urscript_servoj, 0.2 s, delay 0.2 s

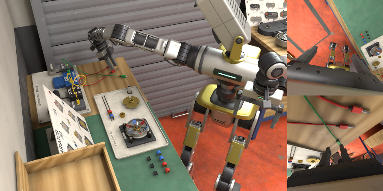R joints -46 108 -88 56 35 87 -32, -20 -652 77, -5 47 -88, -99 -13 -1, 30. L joints 147 35 -114 96 -45 98 -125, 373 153 387, 0 0 -100, 0 -100 0, 110. Torso joints 378. Base. Camera 1165 158 1096, -67 -35 -66, -46 89 0
servoj([-0.7975, 1.8790, -1.5317, 0.9768, 0.6112, 1.5180, -0.5542]) # right
rq_move(186) # right
servoj([2.5595, 0.6025, -1.9873, 1.6700, -0.7770, 1.7112, -2.1887]) # left
rq_move(0) # left
set_torso([0.378])
set_base([0.000, 0.000, 0.0000])

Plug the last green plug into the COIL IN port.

servoj([-0.7805, 1.8591, -1.5190, 0.9493, 0.5716, 1.5325, -0.5303]) # right
set_base([0.000, 0.000, 0.0001])
